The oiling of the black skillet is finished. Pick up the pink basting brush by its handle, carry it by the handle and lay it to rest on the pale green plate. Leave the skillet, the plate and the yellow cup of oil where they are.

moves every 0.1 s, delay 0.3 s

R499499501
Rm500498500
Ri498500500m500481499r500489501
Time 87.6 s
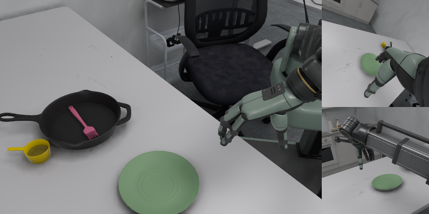C539 R545610357500600500401500517096t515488623i521606624m504606625r487607622e583568377

Ri496500500m500456485r500458494
Ri495500500m502444462r502436467
Ri496500500m502457456r503447447
Rm502480467r502475456
Rr501495477
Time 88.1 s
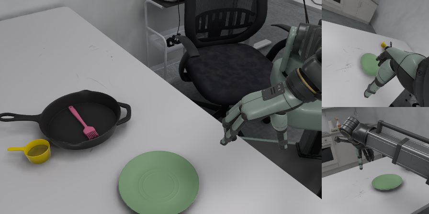C539 R545610357500600500401500517081t515488623i518606624m504563611r488565615e582568377

Rm500498493r500499493
Ri500497501m500500495r500500494
R494501506t500503501i500492502r500501496
R484504513t500507501i500488501
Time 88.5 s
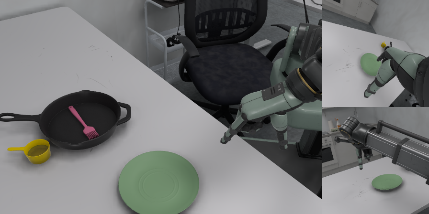C539 R545610357500600500401500517071t515488623i515605624m506543578r490539570e582568377

R472508521500499500500t500510501i500488500
R464510527500497500500t500511501i500489494
R458512532500495500500t500510499i500490489
R454513536500493500500t500510495i500490485
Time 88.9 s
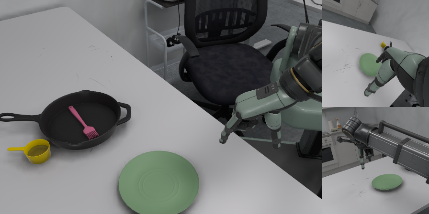C539 R540611360500600500401500517059t515494624i516593625m506544574r490540566e578570380

R451514537500491500500t500511488i501491487
R450515538500489500500t500511484i501491493
R449515538499488501500t500509486i501490497
R450515538499487501500t501509492i501490499
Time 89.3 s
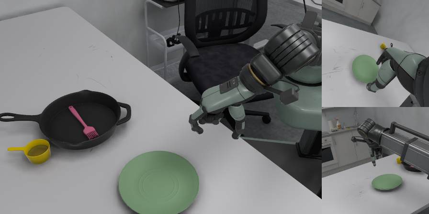C539 R524616373501600501400501508038t516508620i516579610m506544574r490540566e565574393

R450514538499487501500t501509497i500495500
R450515538500488501500t501511499i500496500
R450515538500488501500t500501499i500498499
R450515538500488500500t500504499i501493497m500500498r500500497
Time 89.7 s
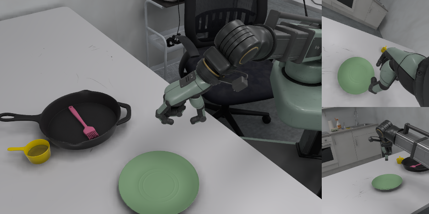C539 R505622386501600500400501492021t516520607i517568608m506544574r490540566e550580409

R450515538500488500500t500497500i500499500m500500501r501500500
R450514538500488500500t501502501m500500501r500500501
R451514537500488501500t501503501r500500502
R451515537500488501500t501505499i501495499m500500499r500500499
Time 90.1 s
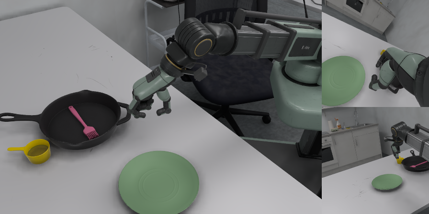C539 R487628400501600500403501476014t516525606i518564606m506543573r490540565e533584423

R450515538500488501500t500501500i500500501m500501500r500500499
R450515538500488500500t500502499i500499499m500501500
R450515538500488500500t500500501i499503501m500500501r500500501
R451516537500488500500
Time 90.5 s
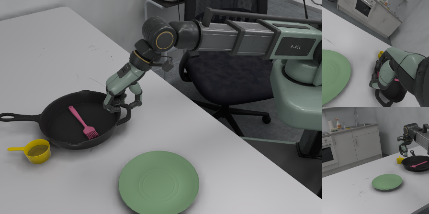C539 R468634414500600500408500461011t517528606i518563607m506543574r490540565e515589437

R451518537500489501500
R452520536500491501500
R454525535500494500500
R457528532500496500500
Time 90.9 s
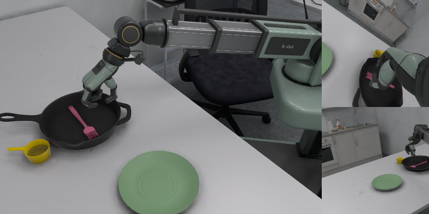C539 R450640428500600500415500447012t517528607i517566608m506543574r490540566e495594451

R464531527
R473532521
R483530513
R491526508
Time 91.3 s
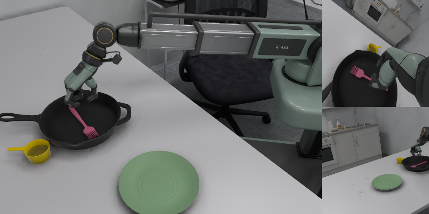C539 R434651440500600500419500442012t517528607i517566608m506543574r490540566e479602462

R496517504
hold
R500502500
hold
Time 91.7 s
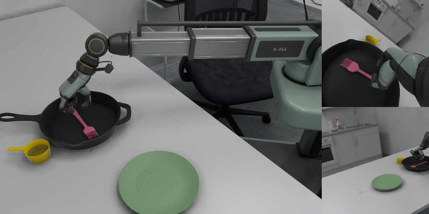C539 R429661443500600500419500442012t517528607i517566608m506543574r490540566e474611465

hold
R500499501
hold
hold
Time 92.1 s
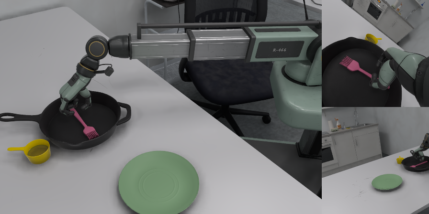C539 R429661443500600500419500442012t517528607i517566608m506543574r490540566e474612465

R500498501
hold
hold
R500499501
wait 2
R500510501
R500521501
R500528502
R500526502
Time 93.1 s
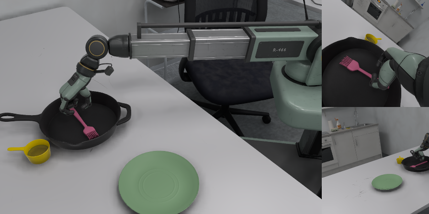C539 R429661443500600500418500442012t517528607i517566608m506543574r490540566e474612466

R500519501
R500514500
R500507500
hold
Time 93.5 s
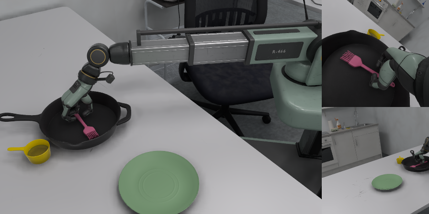C539 R429671444500600500419500442012t517528607i517566608m506543574r490540566e474620466

hold
Rt500504500i500497501
Rt500505500i500496501
Ri500496501
Ri500496500
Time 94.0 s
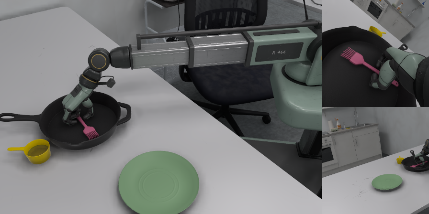C539 R429673444500600500418500442011t517528606i517566607m506543574r490540566e474622466

Ri500496500
Rt500501500i500496501
Rt500502500i500496501
Rt500503500i500496501
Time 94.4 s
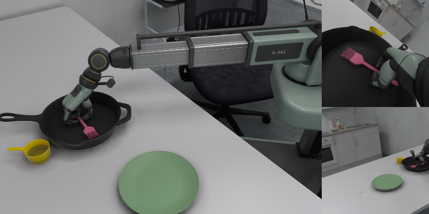C539 R429673444500600500418500442004t517533606i518561607m506543574r490540566e474622466

Ri500496501
Rt500501499i500499499m500500499r500500499
Rt501503498i501496498m500500497r500500497
Rt501506496i501494496
R500500501t501506497i501495498m500500497r500500497
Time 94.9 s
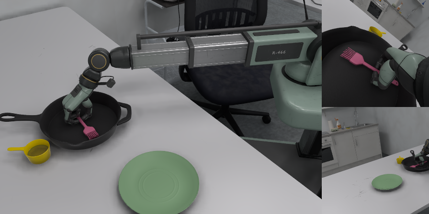C539 R429673444500600500418499442001t517535606i518558607m506543574r490540566e474622466

R500496501t501507497i501494498m500500497r500500497
R500489501m500500497r500500497
R500482501m500500497r500500497
R500474501i501493497m500500497r500500497
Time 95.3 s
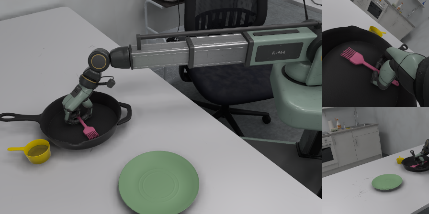C539 R429673444500600500418500442000t518536605i519557607m506543570r490540562e474621466

R500469501
R500468501m500500497r500501497
R500470500
R500478500
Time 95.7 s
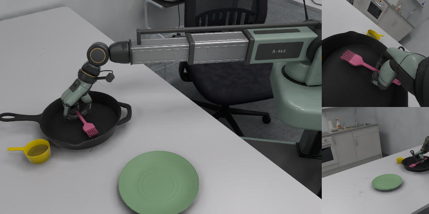C539 R429665444500600500418500442000t518536605i519557607m506543567r490540559e474614466

Rm500501498r500501499
R500496501
hold
Rm500501499r499501499
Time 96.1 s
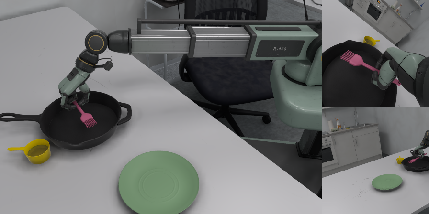C539 R429656444500600500419500442000t518536605i519557607m506544564r490541557e474607466

hold
R501493500
R502482499
R507472494
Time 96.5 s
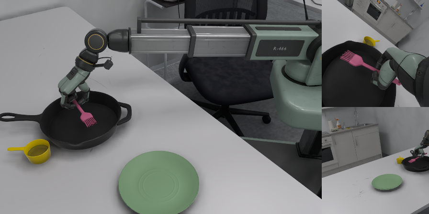C539 R429656444500600500419500442000t518536605i519557607m506545563r490543556e474607466

R515467486
R527473475
R538483465
R545494458
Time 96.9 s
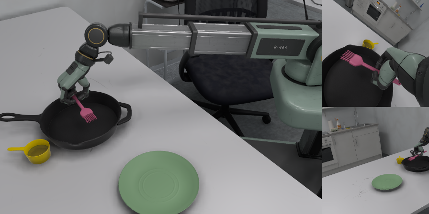C539 R432648441500600500419500442000t518536605i519557607m506545563r489543555e477600464

R547499456
R547501455
R547501455
R548501455
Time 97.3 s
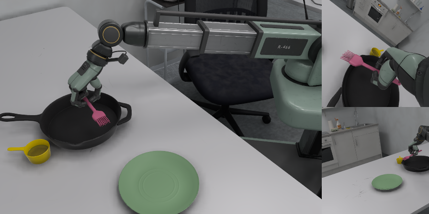C539 R447644427500600500418500442000t518536605i519557607m506545563r489543555e491597452

R548501456
R548502456
R547502456
R547506456
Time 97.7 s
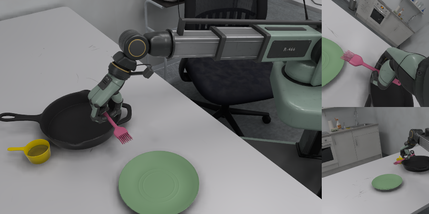C539 R465644410500600500418500442000t518536605i519557607m506545563r489543555e508597438

R546512457
R541521461
R532530469
R521536480
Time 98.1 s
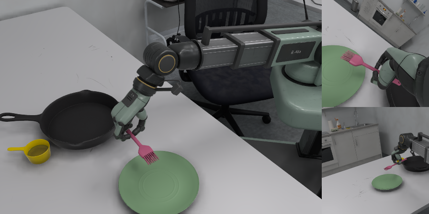C539 R482647393500600500418500442000t518536605i519557607m506545563r489543555e524600424

R511539490
R504535497
R501529500
R500521501
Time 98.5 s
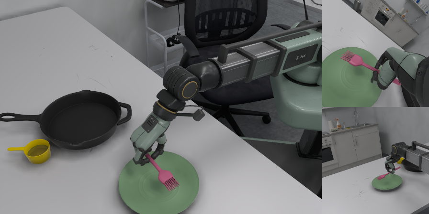C539 R491660384500600500418500442000t518536605i519557607m506545563r489543555e532610417

R500515502
R499508502
hold
hold
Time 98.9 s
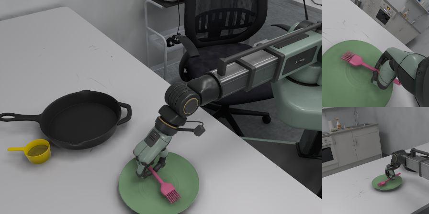C539 R492669384500600500418500442000t518536605i519557607m506545563r489543555e533618417

Rt500506498i501493496
R500499500
hold
hold
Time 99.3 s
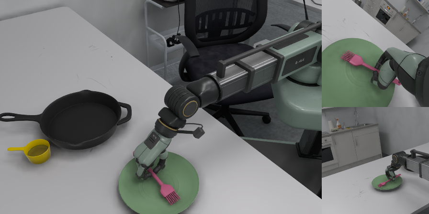C539 R492670384500600500418500442000t518536606i519557607m506545563r489543555e533619417

Rt500505498i501494497
Rt500502499i500498499
Rt500499500i500501500
hold
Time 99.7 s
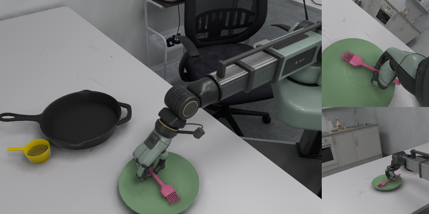C539 R492670384500600500418500442001t517535606i519557607m506545563r489543555e533619417

Rt500499500i500501500
Rt500499500i500501500
Rt500496500i499503499
Rt500493501i499507499m500499503r500499503
